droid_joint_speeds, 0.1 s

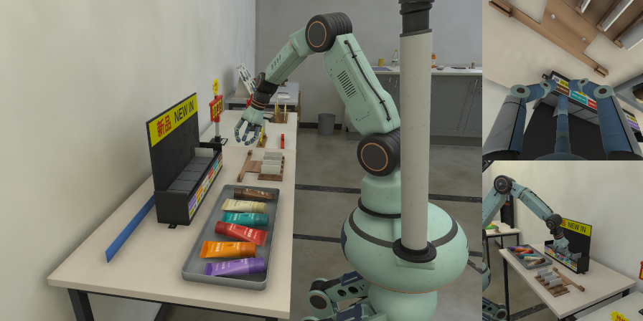R joints 33 21 98 33 41 -159, 491 -247 138, 35 9 -93, -24 97 0, 22, tips 0 -19 147, 16 10 146, -16 10 147. Torso joints 209. Base. Camera 29 900 567, 35 -85 -39, -93 -38 -1

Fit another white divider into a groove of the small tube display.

[0.28, 0.04, -0.08, -0.54, 0.35, 0.18, 0.84, 0.000, 0.000, 0.000, 0.000, 0.000, 0.000, 0.000, 0.000, 0.000, 0.000, 0.000, 0.000, 0.00]
